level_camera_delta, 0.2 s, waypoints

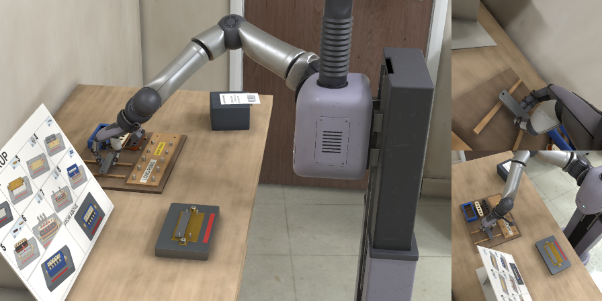R -301 926 1715, -6 100 1, -99 -7 16, 15, tips 13 24 104, 20 52 105, 5 53 105, -8 35 47. Base. Camera 1809, 0 46 89, 100 -1 0

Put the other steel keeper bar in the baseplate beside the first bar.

R512455487500500500485t502514495i499493498m499495498r500501499 B500500500
